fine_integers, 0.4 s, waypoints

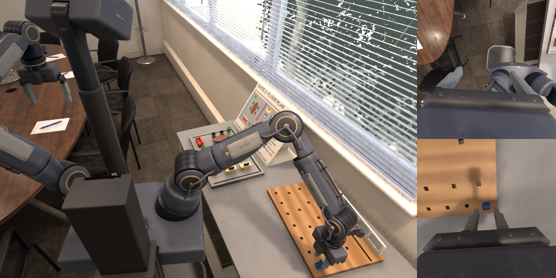R -150 -629 76, 0 0 -100, -99 -15 0, 34. L 276 270 514, 0 0 -100, 0 -100 0, 110. Base. Camera -568 -225 958, 79 -5 -62, -8 -100 -2
-14983,-62865,7573,23846,-20439,-61,3350,27614,26978,51369,-31401,0,14,11000,0,0,0

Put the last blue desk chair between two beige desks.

-15072,-62841,3846,23845,-20445,-59,3350,27589,26941,51380,-31407,0,13,11000,-2,2,0
